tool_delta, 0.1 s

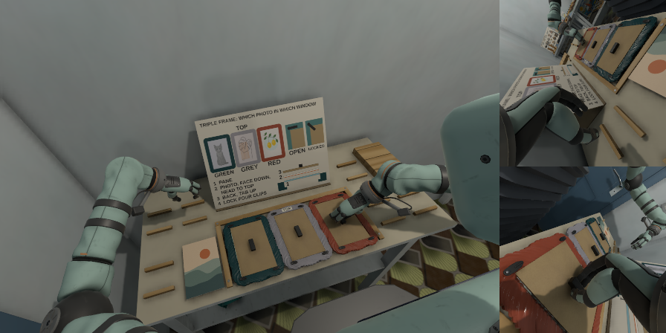R 239 633 383, -7 98 19, -96 -1 -29, 12, tips 13 27 103, 18 52 104, 4 52 104. L -228 544 420, -7 97 25, -96 0 -27, 34, tips 13 -16 104, 18 -63 105, 3 -63 105. Base. Camera 659, -5 71 70, 100 7 0

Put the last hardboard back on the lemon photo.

R498503489497503501501t500500501i500501501m500500501 L500500500500500500499t500500500i500501500m500501500 B500500500
